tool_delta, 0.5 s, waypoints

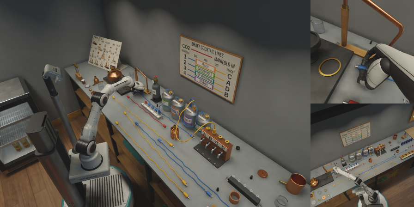R -262 1223 1789, -17 95 25, 81 0 58, 0, tips 24 51 153, 28 83 156, 9 62 92, -14 58 83, -30 58 75. Base. Camera 2029, -4 61 79, 100 6 0

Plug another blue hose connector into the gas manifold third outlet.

R515494433500488491500t504516492i500484491m500502496r499503496l500501497 B500500500
